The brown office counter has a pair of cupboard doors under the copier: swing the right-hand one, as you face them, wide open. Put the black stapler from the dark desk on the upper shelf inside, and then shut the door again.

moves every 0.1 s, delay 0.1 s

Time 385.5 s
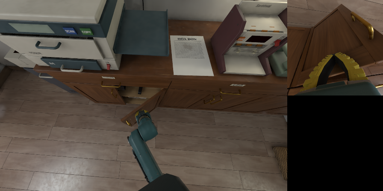C569 R495660287485585551404500471000e529618189

R484499524501505500500
R487499523501505500500
R489500522501505500500
R490500521501505500500
R492500521501505501500
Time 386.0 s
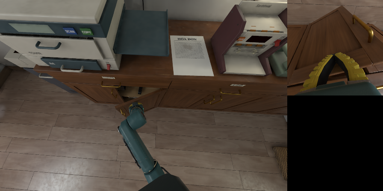C569 R488660300490584553402500481000e521619201

R493499520501505501500
R495500518501504500500
R495500516501503500500
R496500515500503500500
R497499515500504500500
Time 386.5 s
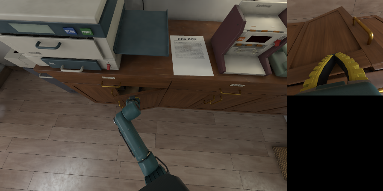C569 R484660310494584555401500489000e515618210

R498499514501503500500
R498499513501503500500
R498500512500503500500
R498500511500502500500
R499500510501502500500
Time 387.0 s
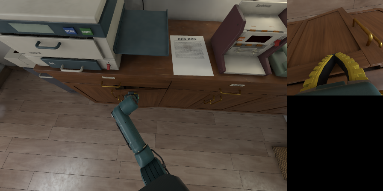C569 R483660318497583555400500495000e511616217

R500500509501502500500
R500500509500502500500
R499500509500502500500
R499500508
R500499504501501500500
